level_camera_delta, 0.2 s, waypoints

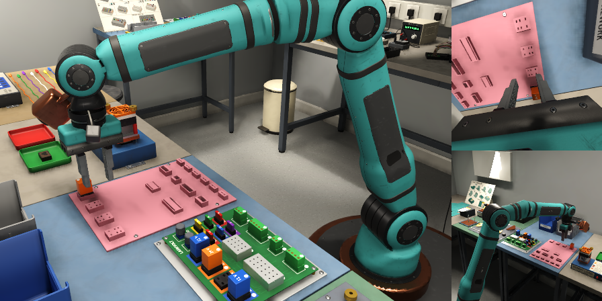R -263 436 747, 0 100 0, -82 0 -58, 38. Camera 512, 0 45 89, 100 0 0

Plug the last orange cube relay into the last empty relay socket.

R457506540501500501500
